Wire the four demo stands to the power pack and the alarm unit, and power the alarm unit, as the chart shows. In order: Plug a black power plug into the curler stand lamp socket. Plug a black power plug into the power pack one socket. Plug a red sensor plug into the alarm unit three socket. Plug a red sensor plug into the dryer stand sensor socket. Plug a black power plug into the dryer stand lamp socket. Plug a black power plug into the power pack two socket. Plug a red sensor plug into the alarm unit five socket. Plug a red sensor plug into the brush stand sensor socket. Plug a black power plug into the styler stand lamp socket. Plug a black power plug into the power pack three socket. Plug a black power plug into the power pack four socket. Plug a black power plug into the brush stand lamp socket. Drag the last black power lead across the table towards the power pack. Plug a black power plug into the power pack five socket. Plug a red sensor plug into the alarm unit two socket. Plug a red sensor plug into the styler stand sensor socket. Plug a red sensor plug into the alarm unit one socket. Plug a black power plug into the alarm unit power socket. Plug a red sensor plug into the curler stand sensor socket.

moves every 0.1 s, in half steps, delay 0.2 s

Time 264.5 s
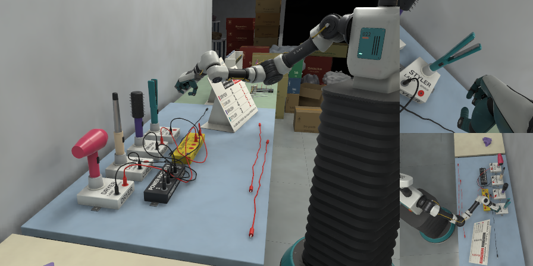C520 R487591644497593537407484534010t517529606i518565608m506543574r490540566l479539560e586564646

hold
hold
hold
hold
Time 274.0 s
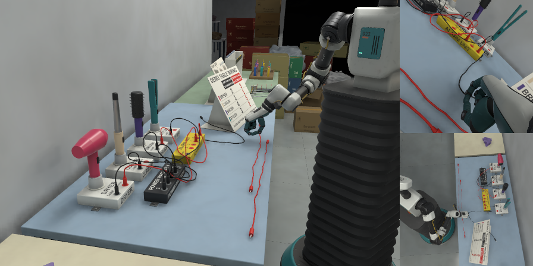C520 R563634617500600500400500506000t517542605i520552608m506546562r490544555l478542550e647574670

Rl500499502
Ri500498498r500500501
R490500497t500498500i500501499m500500502r500500502l500500502
R478502497t500492501i500508500m500499504l501499502
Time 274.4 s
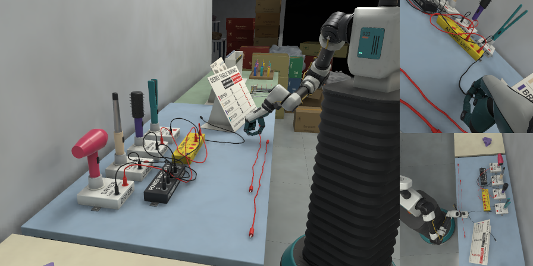C520 R563634617500600500400500506000t517541605i520552608m506544567r490542559l478540554e647574669

R468504497t500488501i499512500m500500506r500500502l501499504
R463508498t500489501i498511500m500500505r500500502l500499504
R468512497t500494501r500500502l500500502
R472514496r500500502l500500502
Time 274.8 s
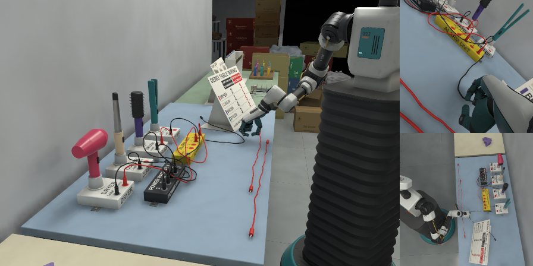C520 R557635617500600500400500506008t517530606i519563608m506544573r490542562l479539558e643576668

R482518496r500500502
R488520497t500501500i500499500
R496520498r500499501
R499516498r500499501
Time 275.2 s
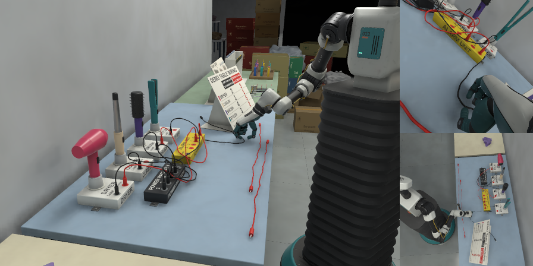C520 R553640617500600500400500506011t517529607i518565608m506544574r490541565l479539560e641579665

R500510500
hold
Rr500500501
Rt500503500i500497500
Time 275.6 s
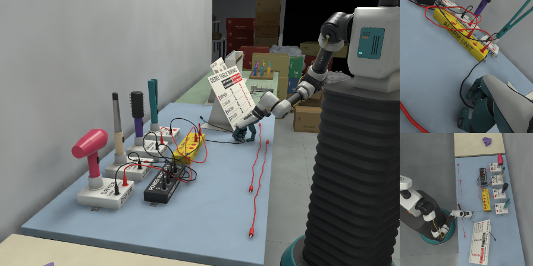C520 R553642617500600499400500506010t517529606i518564607m506544574r490541565l479539560e642580663

Rt500505500i500495500
hold
Ri500496501
Rt500502500i500496501
Ri500495500
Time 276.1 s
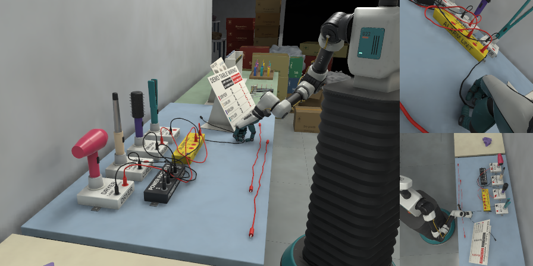C520 R553642617500600500400500506002t517534606i518559608m506544574r490541566l479539560e642580663

Rt500502500i500495500
Rt500503500i501495500
Rt500503500
Rt500503500i500497500
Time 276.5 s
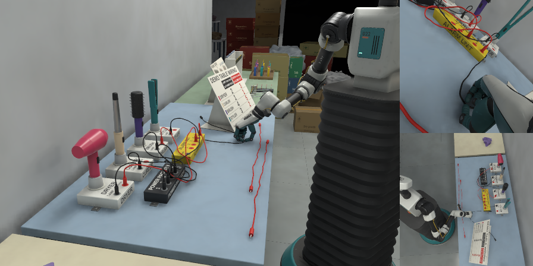C520 R553642617500600500400500506000t517536607i519554608m507544574r490541566l479539560e642580663

Rt500504500i500496499
Rt500505500i500496499
Ri501495499
Rt501504497i501496497r500500499l500500499
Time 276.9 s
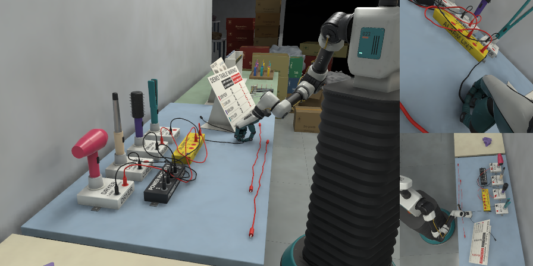C520 R553642617500600500400500506000t517538607i519552608m507544574r490541566l479539560e642580663

Rt501509494i502491494m500500497r500500497l501500497
Rt502514491i503487491
R500500497m500500497r500500497
Rm500500497r500500497l501500497
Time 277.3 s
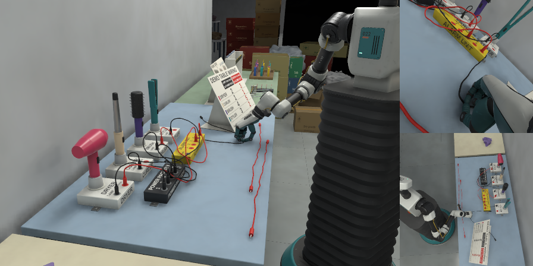C520 R553642617500600500400500506000t517539607i519551608m507544572r490540564l479539558e641580663

Rm500500497
Rm500500497r500500497
Rm500500497r500500497l500500498
Rm500500497l500500498
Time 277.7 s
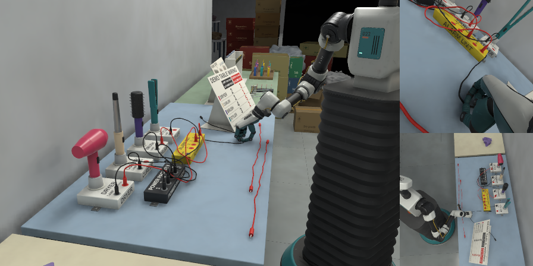C520 R553642617500600500400500506000t517539607i519551608m507544568r491540561l480539555e642580663

R500498497m500500497r500501497l500500498
R500494497m500500497l500501498
R500488497m500501498r499501498
R500480497502500499500m500501498r499501499l500501499
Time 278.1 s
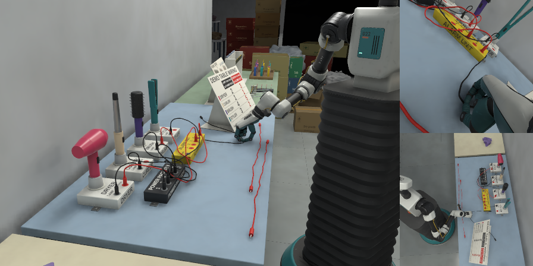C520 R553642617500600500400500506000t517539607i519551608m507544564r491541557l479539552e642580663

R502474496l500501499
R505468494503500500500r500502499
R508462494506500501500l500501499
R512460493
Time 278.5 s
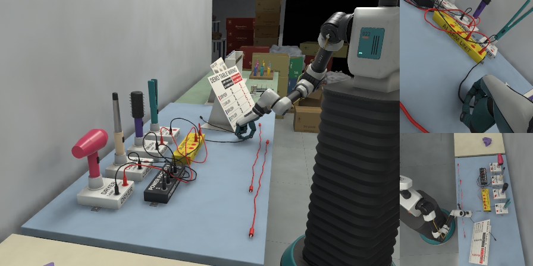C520 R553637617500600501400500506000t517539607i519551608m507545562r490542556l478541551e640578666

R517462492504500499500
R520464490506500498500
R523464487
R528466484504498499500
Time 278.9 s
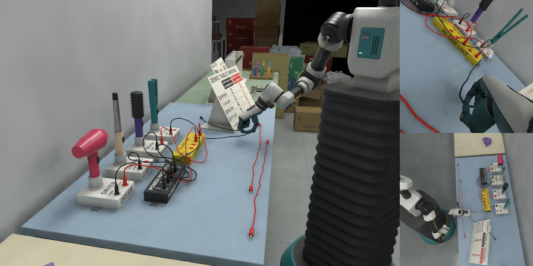C520 R556630616500600504400500506000t517539607i519551608m507545562r490543556l478541550e640576667

R531470481504496499500
R530474477503494500500
R529480478500494500500t502512491i503484489
hold
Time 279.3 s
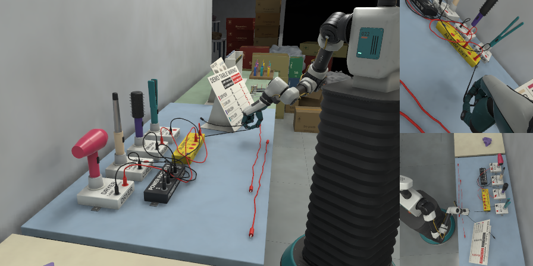C520 R562624613500600507400500504000t517541607i519553609m507545562r490543556l478541550e645579664

R502498496i503486490
hold
hold
hold
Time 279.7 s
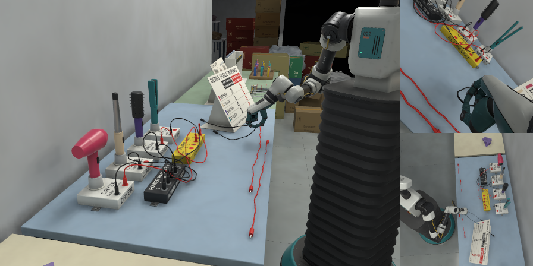C520 R564622612500600507400500502000t518540607i519552609m507545562r490543556l478541550e647579663

hold
hold
hold
hold
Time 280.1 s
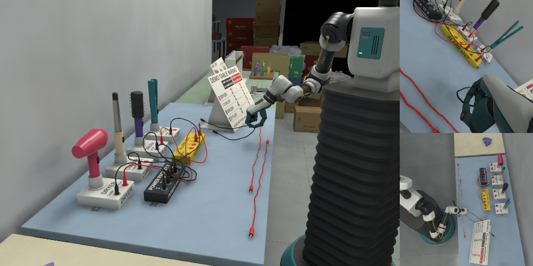C520 R564623612500600507400500502000t518540607i519552609m507545562r490543556l478541550e647579663

hold
R500498497
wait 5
R500500480497488500500
R501504464494478499500
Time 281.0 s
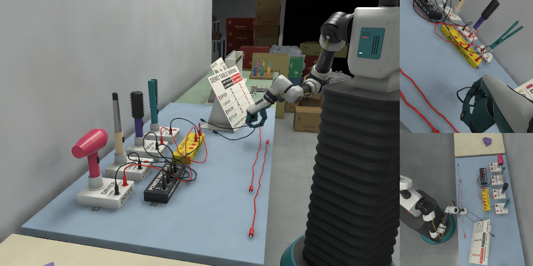C520 R564623612500600507400500502000t518540607i519552609m507545562r490543556l478541550e647579663

R500506457490472500500
R499508456489470498500
R496506455489470498500
R492506453488470497500
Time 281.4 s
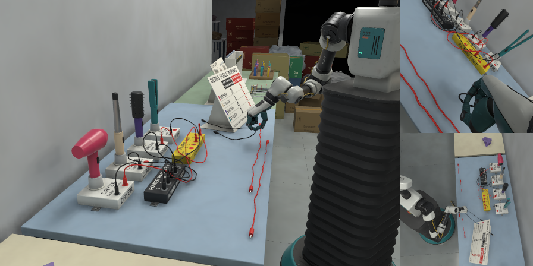C520 R564624606500600501401500486000t518540607i519552609m507545562r490543556l478541550e648580662

R489508453488468497500
R488510454489468496500
R486510455489470496500
R485510454489470496500
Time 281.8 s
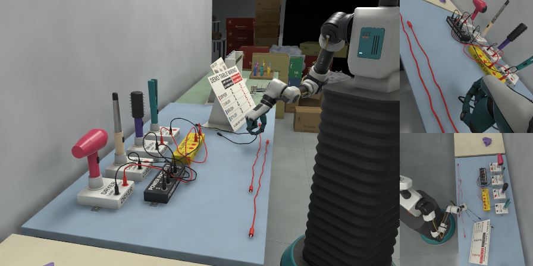C520 R562626595503600493408500462000t518540607i519552609m507545562r490543556l478541550e642581662

R482512453491470494500
R481510452491468494500
R480510447491468494500
R479512443492468493500
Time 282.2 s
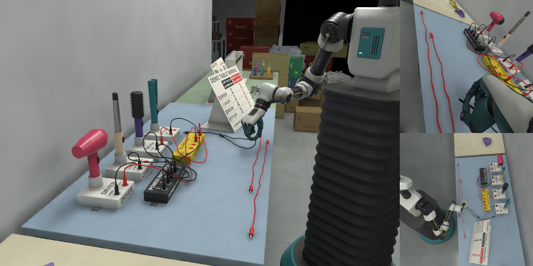C520 R559629587508599488417500445000t518540607i519552609m507545562r490543556l478541550e637583659

R476512438495470494500
R474512432494470495500
R472512426494468495500
R469512423495468494500
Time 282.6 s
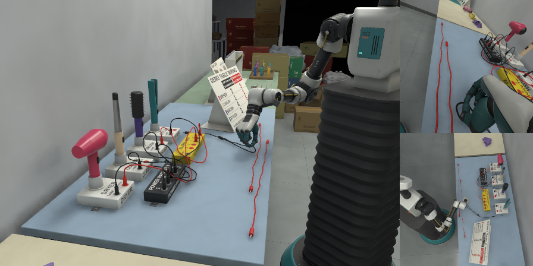C520 R555632575516598486431501427000t518540607i519552609m507545562r490543556l478541550e629588649

R467510420496470495500
R465510414496474495500
R465510411499482498500
R467510410500488500500
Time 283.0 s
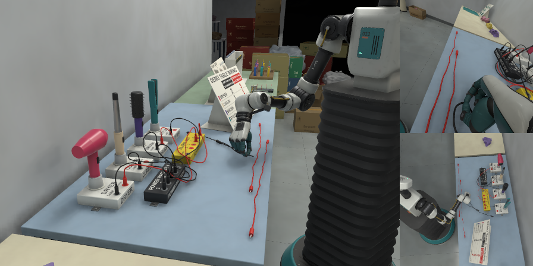C520 R547635557524596487451500413000t518540607i519552609m507545562r490543556l478541550e615592623

R468510411501492502500
R466510413501496504500
R469510413
R472508413
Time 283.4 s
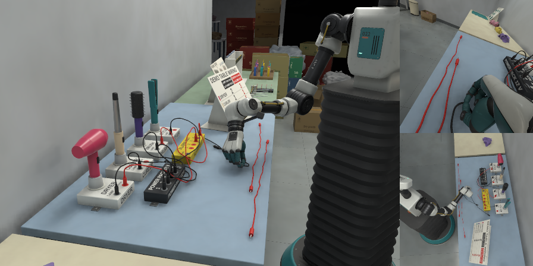C520 R540638538524596489457501410000t518540607i519552609m507545562r490543556l478541550e607589601

R476506418501502502500
R479504426501504502500
R484502442500504503500
R489500458500504503500
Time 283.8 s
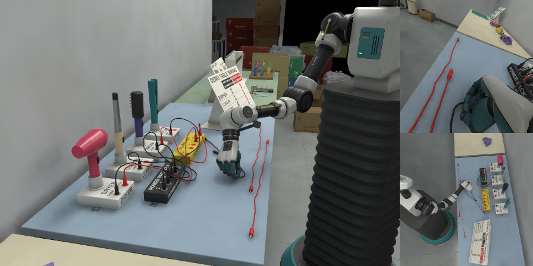C520 R534641521524596490456501410000t518540607i519552609m507545562r490543556l478541550e600581585

R496500478
hold
hold
hold
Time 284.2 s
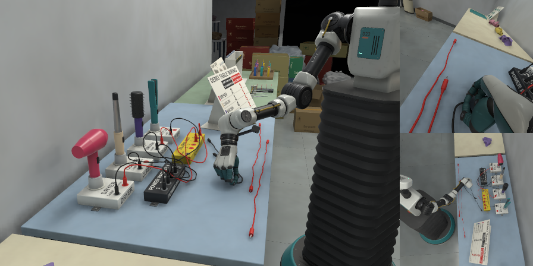C520 R532641515523597489455501411000t518540607i519552609m507545562r490543556l478541550e598577580

hold
R503496500
R506496501
hold
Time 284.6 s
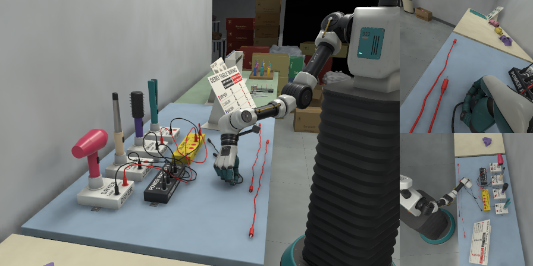C520 R532641515523597489455501411000t518540607i519552609m507545562r490543556l478541550e598577580

R504496502
hold
R503496500
hold
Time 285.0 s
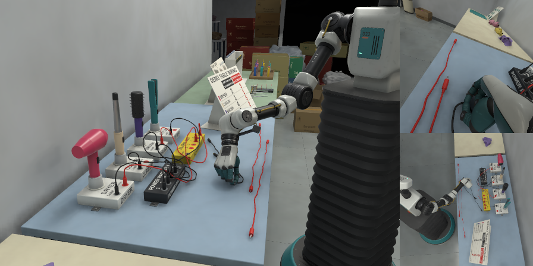C520 R532641516523597489455500411000t518540607i519552609m507545562r490543556l478541550e599577580

hold
hold
hold
hold
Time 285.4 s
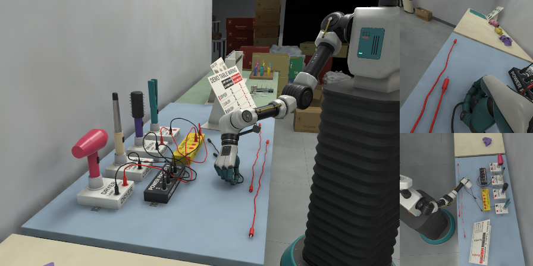C520 R533641516523597489455501411000t518540607i519552609m507545562r490543556l478541550e599577580

hold
R503482500
R503472500
R502476499500502500500
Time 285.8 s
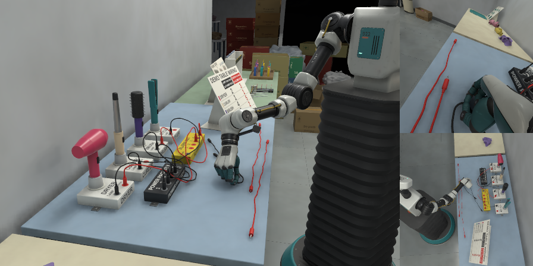C520 R533640516523597489455501411000t518540607i519552609m507545562r490543556l478541550e599578580

hold
R503496500
hold
hold
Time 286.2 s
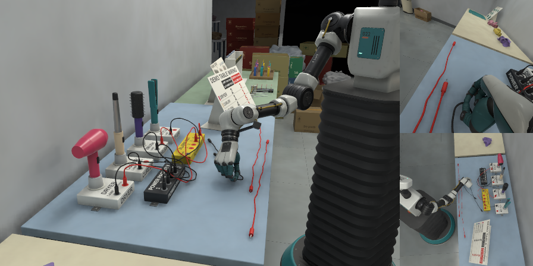C520 R533638516523597489454501411000t518540607i519552609m507545562r490543556l478541550e600578581

hold
R501496504 B501501501
R502496509 B501502502
R500498513 B502502503
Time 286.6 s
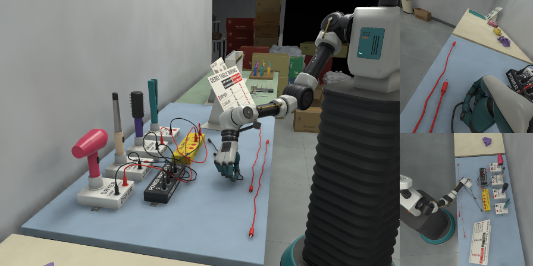C520 R533637516523597489454501411000t518540607i519552609m507545562r490543556l478541550e600578581

R499498516500502500500 B503503504
R499496521 B504504504
R498496524500502500500 B504505505
R498496527500502500500 B505506507
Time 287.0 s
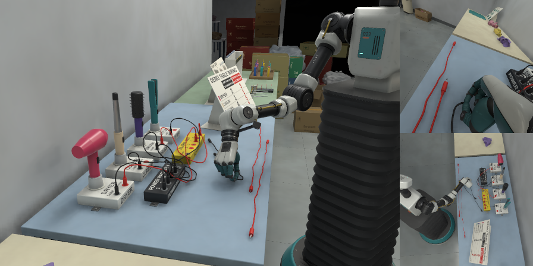C520 R532638516523597489454501411000t518540607i519552609m507545562r490543556l478541550e600579581

R499496531500504500500 B505507508
R497496535 B506508508
R496498541500504500500 B507508509
R494496542500504500500 B508508510
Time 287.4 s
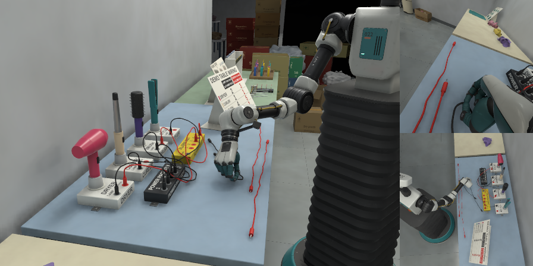C520 R533637516523597489454501411000t518540607i519552609m507545562r490543556l478541550e600582581

R495498546500504500500 B508509510
R495496549500504500500 B508510511
R496498551500504500500 B508511512
R495496554500506500500 B509511513
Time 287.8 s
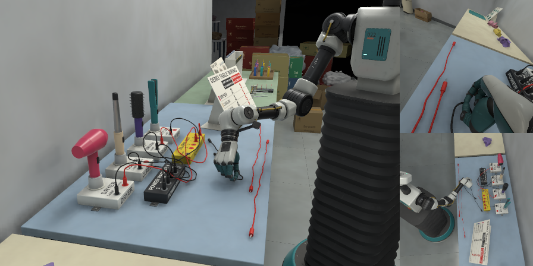C520 R532638516523597489454500411000t518540607i519552609m507545562r490543556l478541550e600585582

R494496555500506500500 B510512513
R492496556500506500500 B510512513
R490498560500506500500 B510512514
R493498563500506500500 B511513514
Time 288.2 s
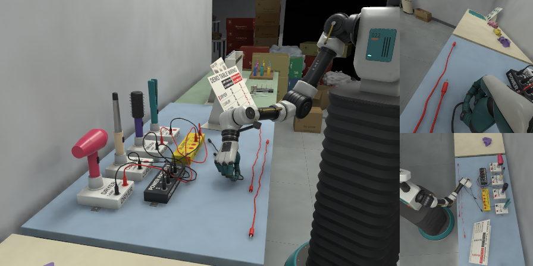C520 R533637516523597489454500411000t518540607i519552609m507545562r490543556l478541550e600587583

R494496565500506500500 B511513515
R494496562500506500500 B511513515
R493498563500506500500 B511513515
R491498564500506500500 B511513515
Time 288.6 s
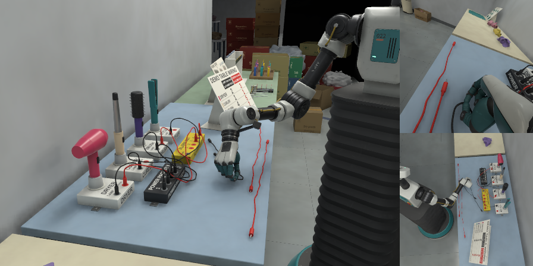C520 R533637515523597488454500411000t518540607i519552609m507545562r490543556l478541550e598587586

R493496563500506500500 B511513515
R493496563500506500500 B511514514
R493498563500504500500 B511514514
R493498563500506500500 B511513515
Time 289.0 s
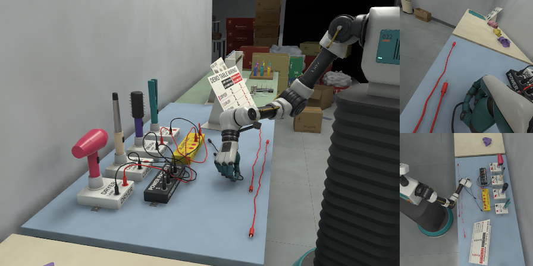C520 R533637515523597488454500411000t518540607i519552609m507545562r490543556l478541550e596585589

R493496563500506500500 B511513515
R492498562500506500500 B510513514
R492496559500506500500 B510512514
R494496558500506500500 B510512514
